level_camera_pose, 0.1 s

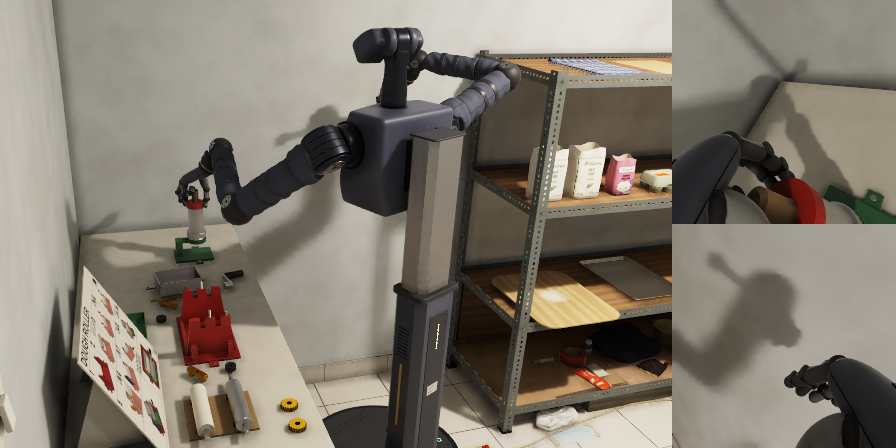R 209 514 2407, 0 100 0, -68 0 73, 96, tips 15 -12 123, 21 106 124, 4 106 125, -13 107 122, -28 104 102. L -439 769 2095, 0 100 -1, 97 0 -26, 52, tips 16 -11 125, 24 -78 126, 7 -78 125, -10 -40 60, -21 -40 55. Base. Camera 961, 1 37 93, 100 -4 0
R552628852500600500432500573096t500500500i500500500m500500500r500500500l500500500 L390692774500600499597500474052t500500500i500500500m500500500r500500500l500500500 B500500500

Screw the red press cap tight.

L390692773500600500577500436037t499476497i499514498m500513497r500500499l500500499
